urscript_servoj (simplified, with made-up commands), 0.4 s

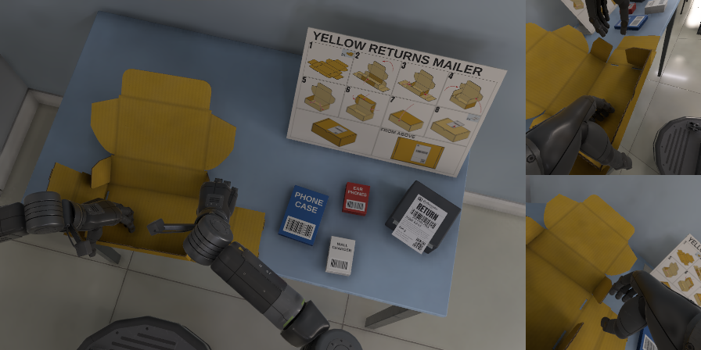R joints 60 46 -66 117 39 -75 58, 486 -147 878, 2 5 -100, 99 14 3, 43, tips 15 18 125, 21 76 125, 4 76 125, -13 77 121, -27 79 109. L joints 47 36 -60 115 54 -78 34, 379 63 811, -31 -3 -95, -79 57 24, 85, tips 16 4 125, 21 -96 126, 3 -96 124, -12 -92 122, -27 -92 108. Torso joints 275. Base. Camera 189 -330 2082, 31 7 -95, 24 -97 1
right: servoj([1.0458, 0.8080, -1.1462, 2.0347, 0.6745, -1.3052, 1.0168])
right: rq_move(141)
right: set_thumb([0.015, 0.018, 0.125])
right: set_index([0.021, 0.076, 0.125])
right: set_middle([0.004, 0.076, 0.125])
right: set_ring([-0.013, 0.077, 0.121])
right: set_little([-0.027, 0.079, 0.109])
left: servoj([0.8128, 0.6319, -1.0404, 2.0022, 0.9339, -1.3528, 0.5946])
left: rq_move(28)
left: set_thumb([0.016, 0.004, 0.125])
left: set_index([0.021, -0.096, 0.126])
left: set_middle([0.003, -0.096, 0.124])
left: set_ring([-0.012, -0.092, 0.122])
left: set_little([-0.027, -0.092, 0.108])
set_torso([0.275])
set_base([0.000, 0.000, 0.0000])

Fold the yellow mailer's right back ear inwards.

right: servoj([0.9618, 0.8526, -1.0745, 2.0489, 0.7033, -1.1275, 1.1644])
right: rq_move(6)
right: set_thumb([0.015, -0.010, 0.124])
right: set_index([0.021, 0.101, 0.126])
right: set_middle([0.004, 0.104, 0.125])
right: set_ring([-0.013, 0.105, 0.122])
right: set_little([-0.028, 0.102, 0.103])
left: servoj([0.8060, 0.6290, -1.0466, 1.9842, 0.9485, -1.3504, 0.5823])
left: rq_move(27)
left: set_thumb([0.015, 0.003, 0.125])
left: set_index([0.021, -0.095, 0.126])
left: set_middle([0.004, -0.098, 0.126])
left: set_ring([-0.013, -0.093, 0.122])
left: set_little([-0.028, -0.093, 0.107])
set_base([0.000, 0.000, 0.0001])
